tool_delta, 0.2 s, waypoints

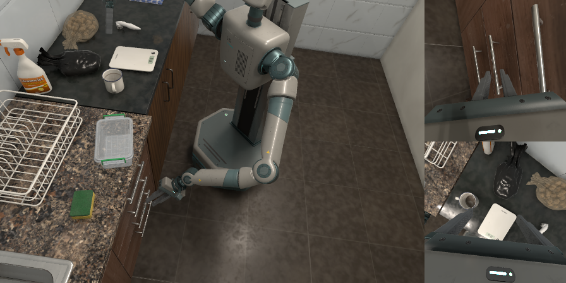R -399 768 1181, -20 98 -7, -31 0 95, 128. L -193 1359 621, -72 67 -18, -69 -71 9, 28. Camera 1424, 6 80 59, 100 -7 0

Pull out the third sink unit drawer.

L500500531500500500500
